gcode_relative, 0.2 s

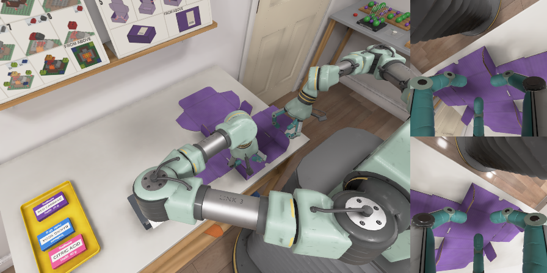R 366 -104 904, 0 31 -95, 1 95 31, 44, tips 0 -31 133, 26 15 132, -26 15 132. L 368 102 906, 0 -30 -95, 1 95 -30, 45, tips 0 31 133, 26 -15 133, -26 -15 133. Base. Camera 115 497 1624, 46 -37 -80, -60 -80 2

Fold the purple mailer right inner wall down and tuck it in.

T1 G91 G1 X7.2 Y-11.0 Z-1.1 A-0.4 B0.0 C0.0 S44.7
T2 G91 G1 X8.5 Y-6.5 Z1.0 A0.7 B-0.8 C-2.0 S45.2
